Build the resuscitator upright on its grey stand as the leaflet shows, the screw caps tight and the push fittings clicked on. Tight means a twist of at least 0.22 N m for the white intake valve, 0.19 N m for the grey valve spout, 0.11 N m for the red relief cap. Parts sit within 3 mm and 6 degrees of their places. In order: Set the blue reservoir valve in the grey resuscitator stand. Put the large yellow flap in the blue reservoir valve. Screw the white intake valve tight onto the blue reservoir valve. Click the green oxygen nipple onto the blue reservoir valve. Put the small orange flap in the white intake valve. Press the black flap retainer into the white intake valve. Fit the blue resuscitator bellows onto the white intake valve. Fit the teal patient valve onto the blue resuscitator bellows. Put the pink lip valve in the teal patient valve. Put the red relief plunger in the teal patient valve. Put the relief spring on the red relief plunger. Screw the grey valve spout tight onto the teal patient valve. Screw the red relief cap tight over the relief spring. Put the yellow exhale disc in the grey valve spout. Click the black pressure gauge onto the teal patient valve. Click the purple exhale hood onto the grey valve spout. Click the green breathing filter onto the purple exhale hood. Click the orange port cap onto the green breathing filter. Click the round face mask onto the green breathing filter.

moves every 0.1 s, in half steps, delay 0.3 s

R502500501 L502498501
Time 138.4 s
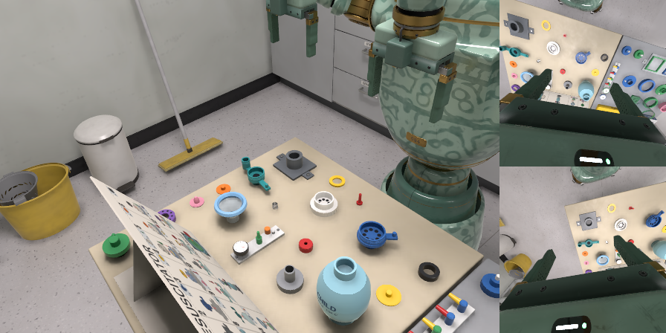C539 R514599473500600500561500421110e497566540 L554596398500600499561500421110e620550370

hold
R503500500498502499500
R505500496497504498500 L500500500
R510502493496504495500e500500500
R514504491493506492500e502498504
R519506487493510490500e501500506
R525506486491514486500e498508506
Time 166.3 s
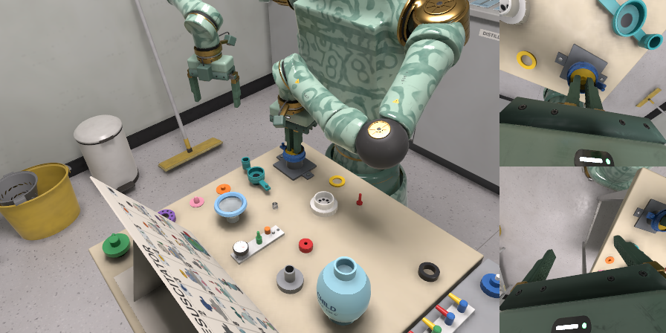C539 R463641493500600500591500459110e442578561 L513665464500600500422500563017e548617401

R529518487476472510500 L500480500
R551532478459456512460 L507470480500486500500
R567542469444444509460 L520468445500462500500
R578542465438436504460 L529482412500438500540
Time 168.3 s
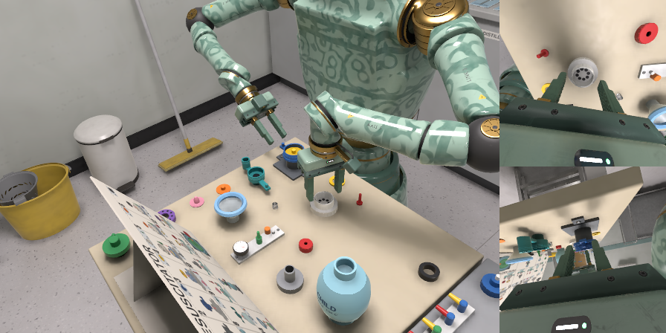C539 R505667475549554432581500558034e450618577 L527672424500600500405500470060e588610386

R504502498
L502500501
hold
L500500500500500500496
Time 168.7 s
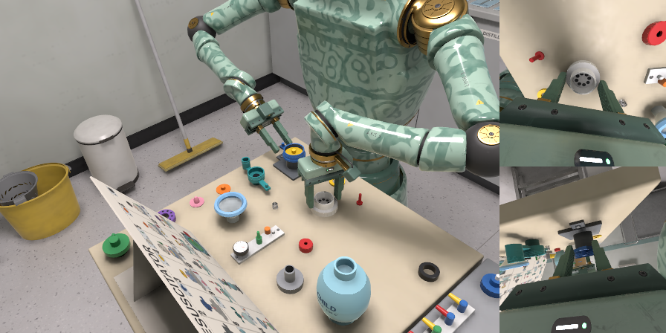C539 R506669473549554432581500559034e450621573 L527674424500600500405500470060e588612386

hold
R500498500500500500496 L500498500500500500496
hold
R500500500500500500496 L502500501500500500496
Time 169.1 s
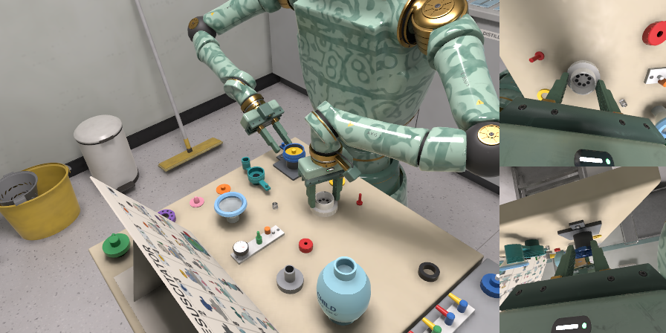C539 R506669473549554432581500559026e450621573 L527674424500600500405500470048e588612386

hold
R500500500500500500496 L502500501500500500496
hold
R502498501500500500496 L500500500500500500496
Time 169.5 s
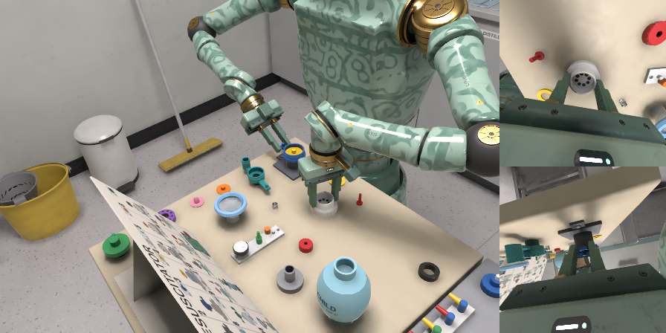C539 R506669472549554432581500559022e450621573 L527674424500600500405500470045e588612386

hold
R500500500500500500496
R500500500
R500500500500500500496
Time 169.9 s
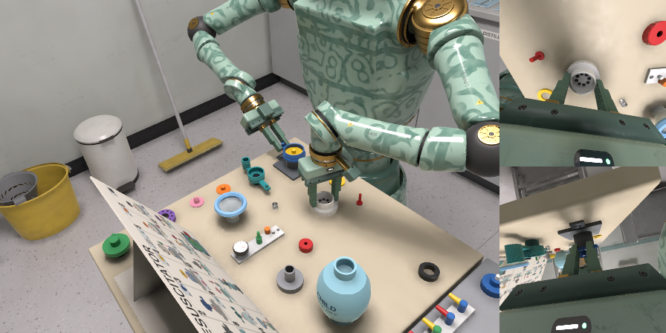C539 R506669473549554432581500559014e450621573 L527674424500600500405500470045e588612386

L500494500
L499484504500496500500
L490468525500474500500
L477456548501450498500
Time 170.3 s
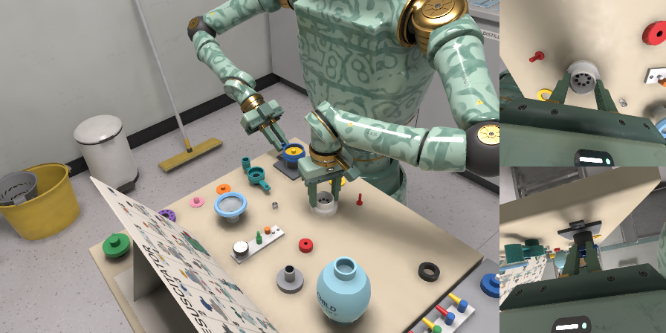C539 R506669473550554432581500559013e450621573 L527674424500600500405500470045e588612386

L468444568501428498500
L461438581501414498500
L458438588500408500500
L458446588501408498500
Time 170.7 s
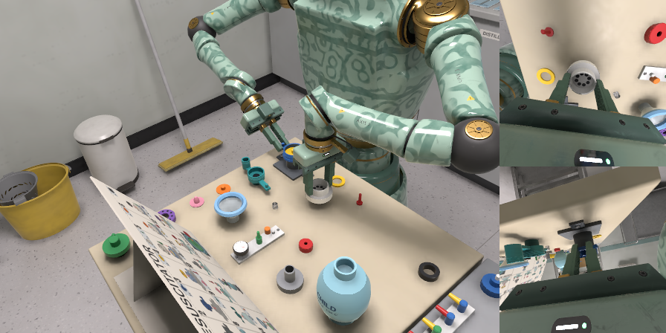C539 R506669472550554432581500559013e450621573 L521663435500600500425500434045e577608386

L458470585503408500500
L459492584502410501500e409474547
L467506570502424501500e428488544
L475510551502444501500e450496535
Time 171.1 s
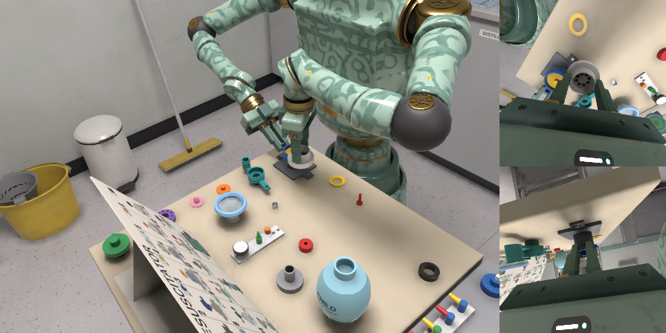C539 R506669472550554432581500559013e450621573 L513655451500600499475499403045e553596392

L487506528502470501500
hold
hold
L501500498500500500500
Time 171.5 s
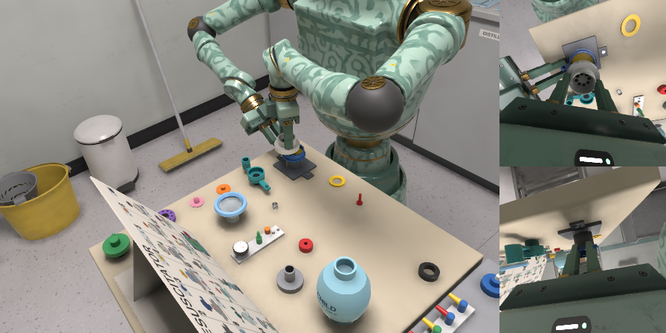C539 R506669473550554432581500559013e450621573 L507656463500600499517499401045e542594400

hold
L512502501
L523504502
L526506502
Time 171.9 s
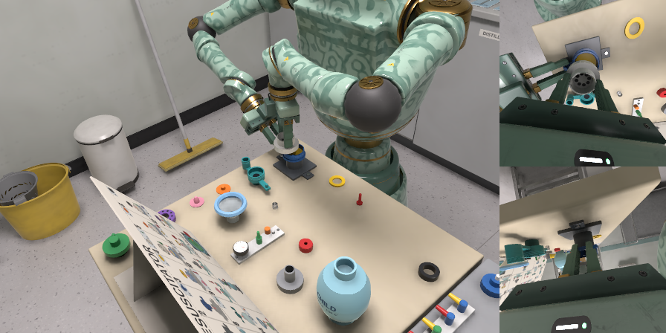C539 R506669473550554432581500559013e450621573 L507656463500600500518500402045e542595400

L519506501501500498500
L510508503
L504508501
L502510501
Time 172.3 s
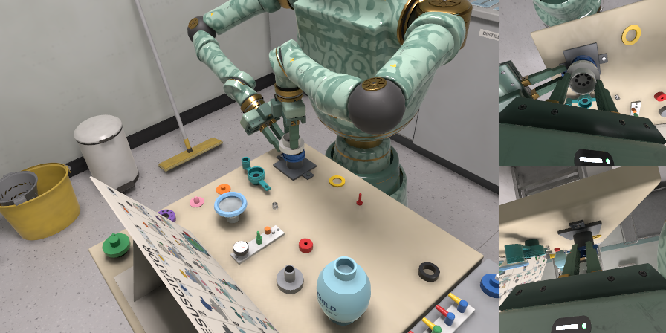C539 R506669473550554432581500559013e450621573 L512658463500600500517500402045e543595399

L500510500
L500508500
L500506500
L500506500
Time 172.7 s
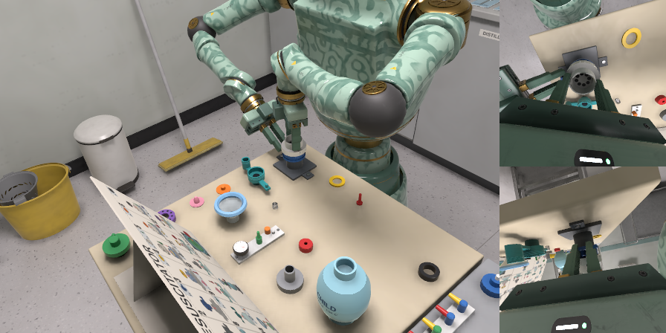C539 R506669473550554432581500559013e450621573 L512660463500600500517500402045e543597399

L500508500500506500500
L500508500500542500500
L500508500500582500500e506532502
L500506500500602500500e509538501
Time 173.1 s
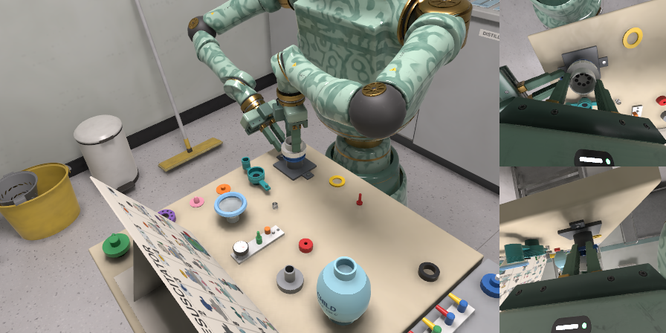C539 R506669472549554432581500559013e450621573 L512660463500600500516500401045e544597399

L500506500502606501500
L500506500502608501500
L500506500499606502500
L500506500499608502500e506536505
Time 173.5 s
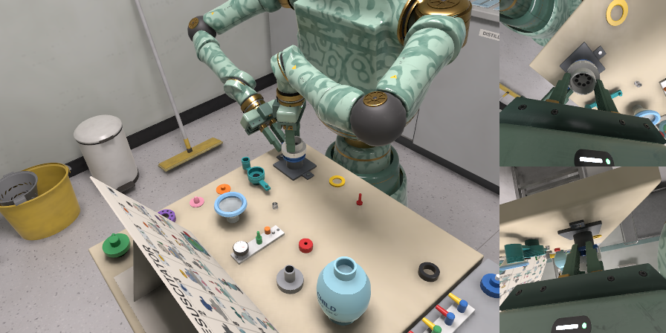C539 R506669472549554432581500559013e450621573 L512660463500600500451500413045e545603399

L498506499500606500500
L498506499502608501500
L498506499500606503500e511536505
L498506499500606503500
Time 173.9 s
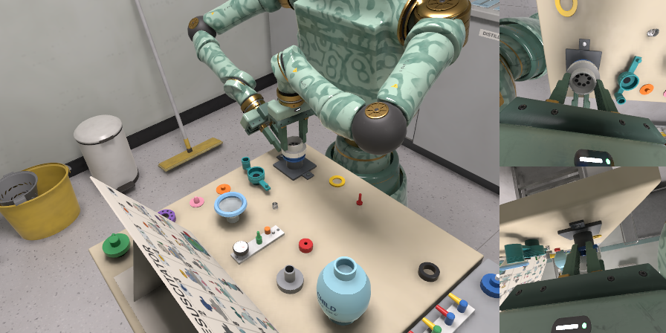C539 R506669473549554432581500559013e450621573 L512660463501600500404501473045e546608400

L498506499499606502500e510536510
L498506499499606502500
L498506499500606503500
L498504499502606501500e512538511
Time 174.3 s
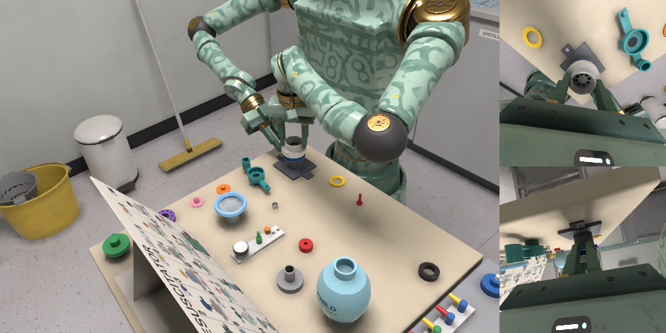C539 R506669473549554432581500559013e450621573 L513661463501600500413500549045e547615401

L498504499502606501500
L498504499500606503500
L498504499500608503500e511540515
L497504500500606503500
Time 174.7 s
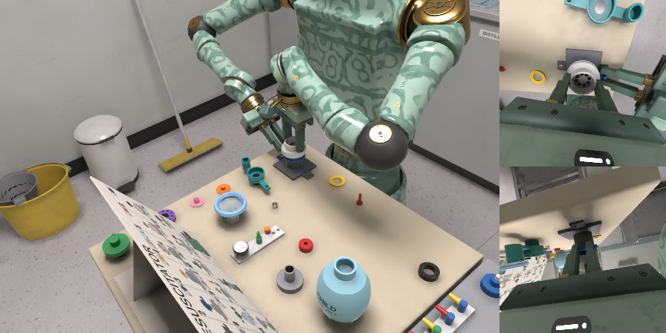C539 R506669473550554432581500559013e450621573 L513661463501600500481500598045e549621403

L497504500502608501500e506522509
L498504499502606501500e503506502
L498504499500600503500
L498504499499564502500
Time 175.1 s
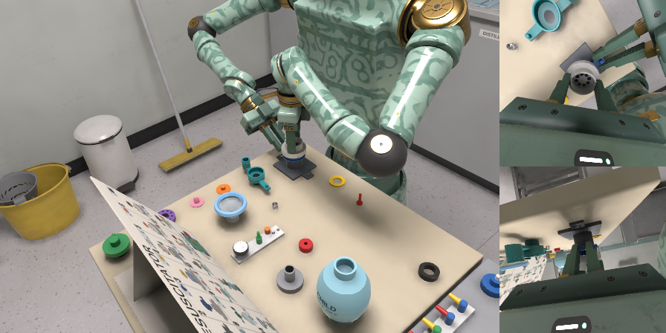C539 R506669473550554432581500559013e450621573 L513661463501600500556500583045e550626405

hold
L500504500500504500500
hold
L500504500500502500510
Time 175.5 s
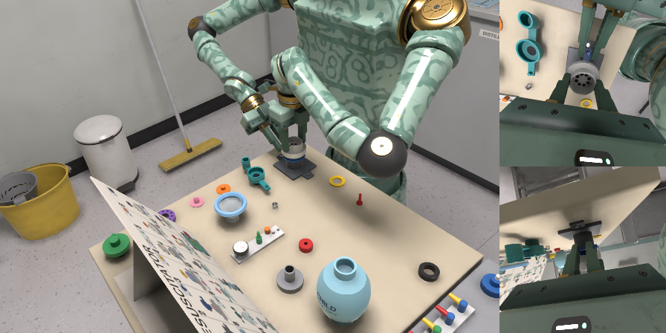C539 R506669473549554432581500559013e450621573 L512661463500600500582500557045e550627406

L500504500500502500508
hold
hold
L500498500500492500500
L500498500500456500500
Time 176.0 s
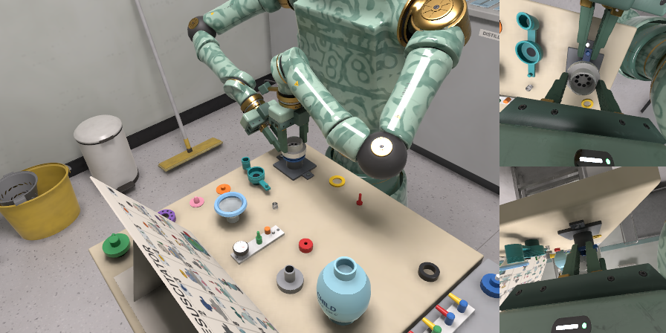C539 R506669473550554432581500559013e450621573 L512662463500600500583500556053e551628406

L500498500500418500500
L500500500500400500500e495470486
L500500500500396500500
L500498500500394500500e493472490
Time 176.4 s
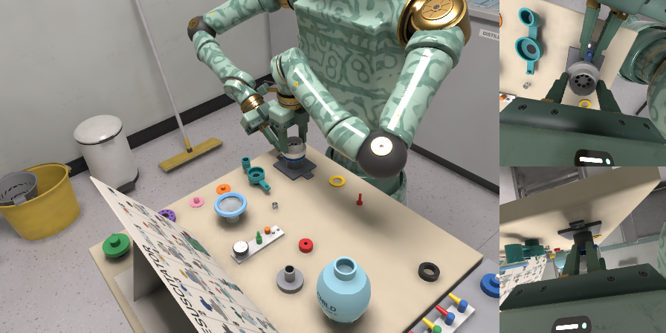C539 R506669473550554432581500559013e450621573 L512661463500600500561500579053e550624404

L502498501500394500500
L502500501500396500500
L500498500501396498500e494472491
L500498500501394498500
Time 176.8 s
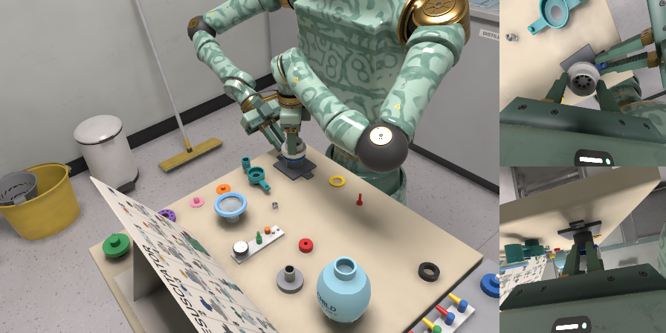C539 R506669473550554432581500559013e450621573 L512661463500600500488500599053e548618402

L500500500500394500500
L502500501500394500500e494474495
L502498501501396498500
L501498498501396498500
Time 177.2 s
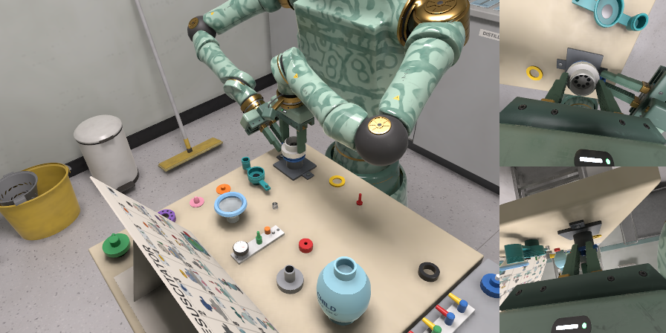C539 R506669473550554432581500559013e450621573 L512661463500600500421500562053e547611400

L501498498498396499500e492474497
L500498500498396499500
L502500501501396498500
L500500500500396500500e495474496
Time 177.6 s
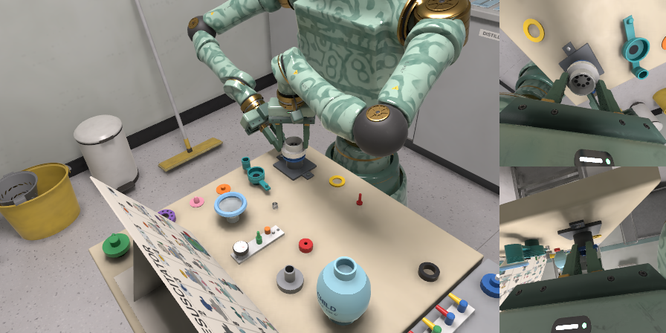C539 R506669473550554432581500559013e450621573 L512661463500600500400500499053e546606399

L500498500500394500500
L502498501500394500500
L502498501501396498500e496478499
L500500500501394498500
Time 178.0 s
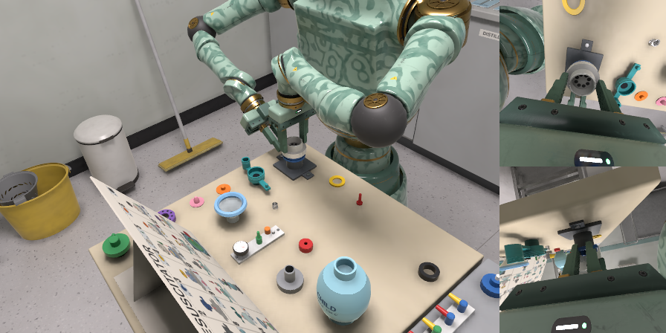C539 R506669473550554432581500559013e450621573 L512661463500600500430500429053e544600399

L500500500500402500500
L500498500500438500500
L502498501500476500500
hold
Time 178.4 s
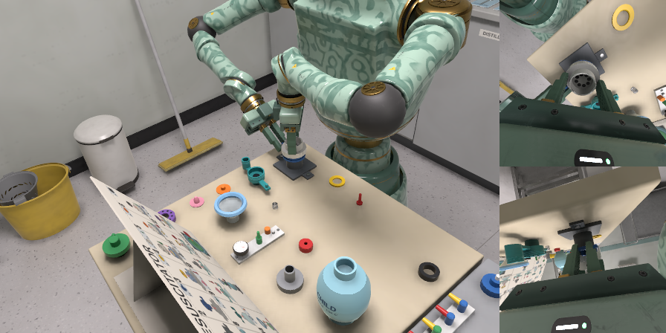C539 R506669473550554432581500559013e450621573 L512661463500600500499500400053e543594399

L500500500500502500496
L500500500
L500500500500500500496
L502498501
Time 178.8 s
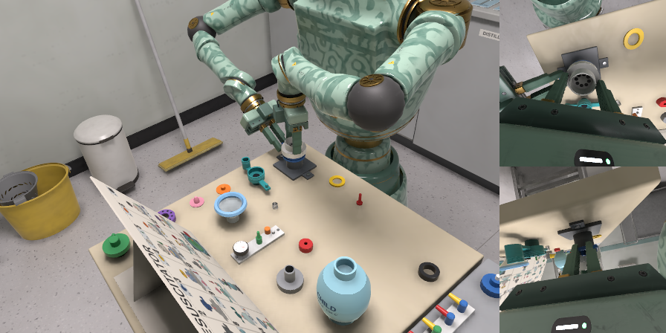C539 R506669473550554432581500559013e450621573 L512661463500600500518500402049e543593399

L500498500500500500496
hold
L500500500500508500496
L500500500500544500505e506518499
L500500500500582500500
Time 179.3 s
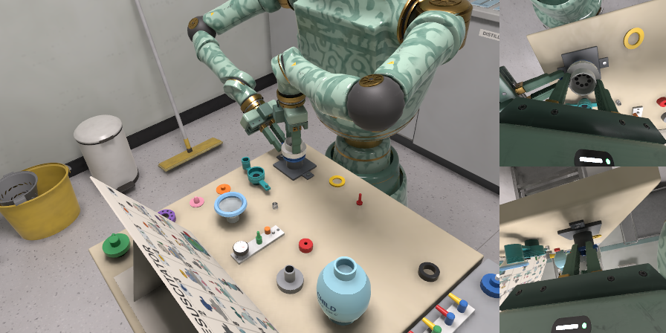C539 R506669473550554432581499559013e450621573 L512661463500600500518500402045e543593399

L501500498500602500500
L501500498500606500500
L501500498500604500500e506530499
L501500498499604502500
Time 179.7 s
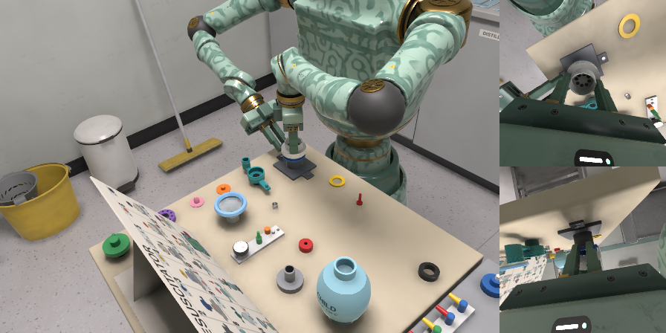C539 R506669473550554432581499559013e450620573 L512661463500600500477500403045e544598399

L501500498499604502500
L501500498500606500500
L500500497500604500500e508530503
L500500497500604503500
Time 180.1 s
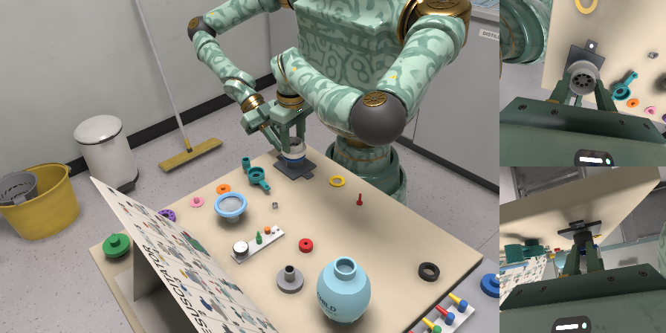C539 R506669473550554432581500559013e450621573 L512661463500600500411500455045e545603399

L498500499500604503500
L498500499499606502500
L498500499499606502500e508530506
L498500499500606503500
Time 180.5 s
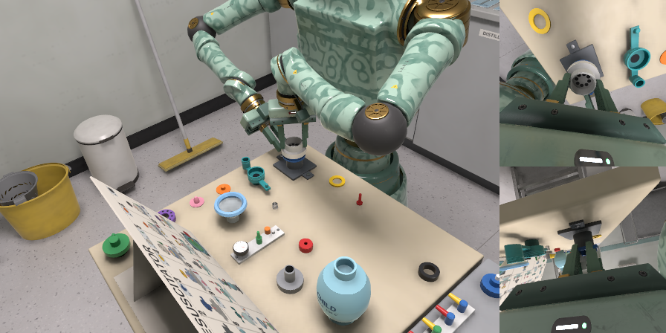C539 R506669473550554432581500559013e450621573 L512661463501600500405500531045e546609400

L498500499500604503500
L498500499500606503500e509532509
L498500499500606503500
L498500499500606503500
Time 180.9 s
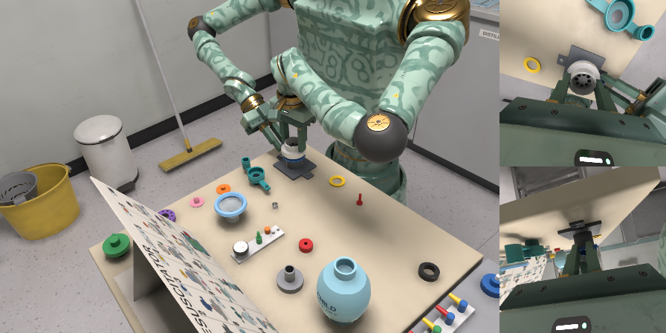C539 R506669473550554432581500559013e450621573 L513662463501600500445500584045e548615401

L498500499500606503500e508534513
L497500500499606502500
L497500500499606502500e508534516
L497500500502598501500
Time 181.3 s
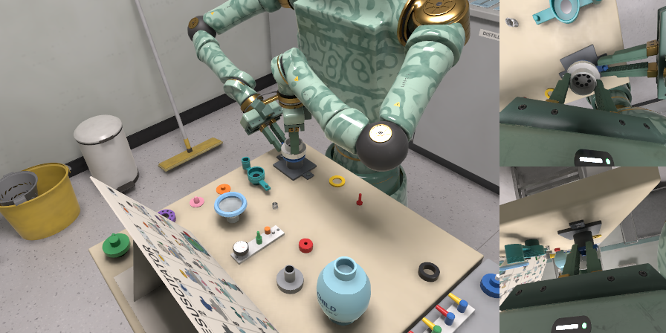C539 R506669473550554432581500559013e450621573 L513662463500600500521500598045e549621403

L500500500502560501500
L500500500499522502500
hold
hold
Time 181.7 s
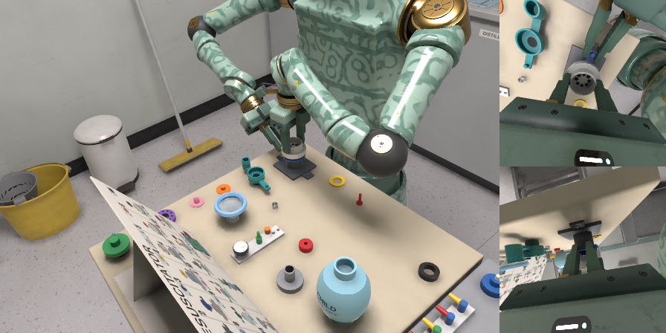C539 R506669473550554432581500559013e450621573 L512662463501600500582499558045e551627406

L499498502502500501510
L499498502500500500508
L500500500500500500500
hold
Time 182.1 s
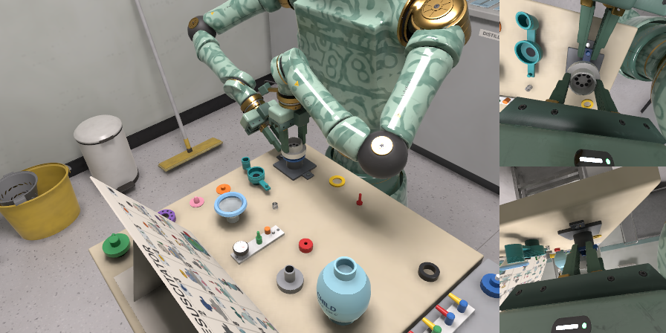C539 R506669473550554432581500559013e450621573 L512662463500600500583500556055e551627406

L502500501500476500500
L500498500500436500500e496484492
L500498500500406500500
L502500501500396500500
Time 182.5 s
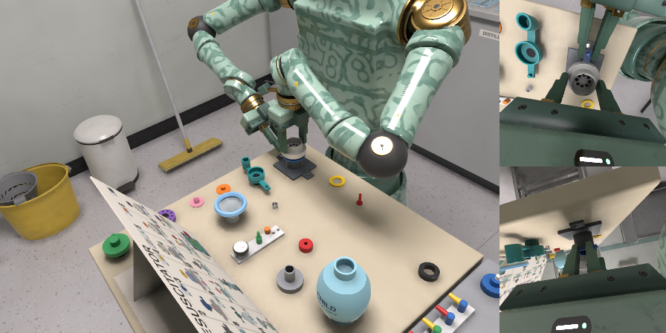C539 R506669473550554432581500559013e450621573 L512662463500600500579500561053e551626405

L502500501500394500500e492472487
L500500500500396500500
L500498500501396498500
L500498500501396498500e494472491
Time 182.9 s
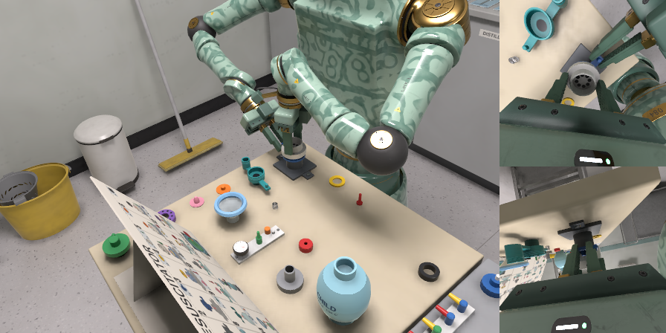C539 R506669473550554432581500559013e450621573 L512662463500600500518500598053e549620403

L503500500498394499500
L503500500498394499500e495474494
L500498500500396500500
L500498500500394500500
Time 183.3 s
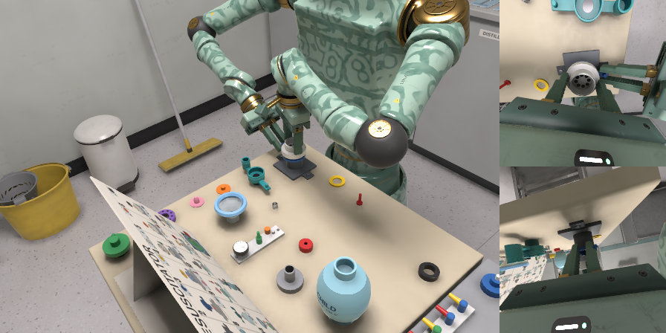C539 R506669473550554432581500559013e450621573 L512662463500600500443500582053e547614401

L500500500501396498500e494474495
L502500501501396498500
L502498501500394500500e495476496
L500498500500394500500
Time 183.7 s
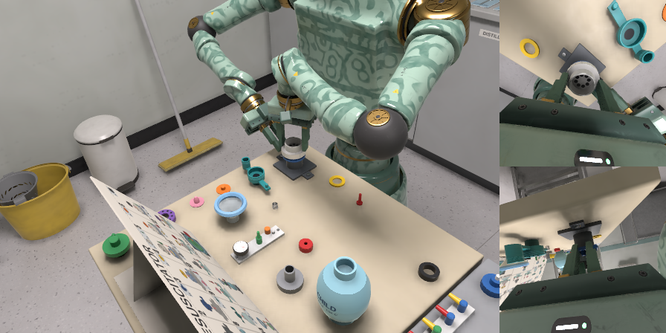C539 R506669473550554432581500559013e450621573 L512662463500600500402500519053e546608400

L500498500500394500500
L500500500501396498500e494476498
L502500501501396498500
L501498498498394499500
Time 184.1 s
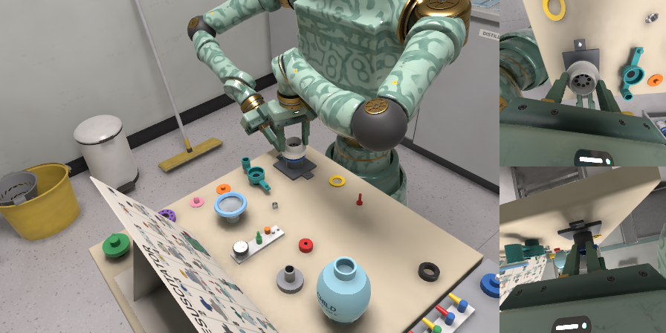C539 R506669473550554432581500559013e450620573 L512662463500600500412500452053e545602399

L500498500498396499500e493476500
L500500500500396500500
L502500501500418500500
L502498501500458500500
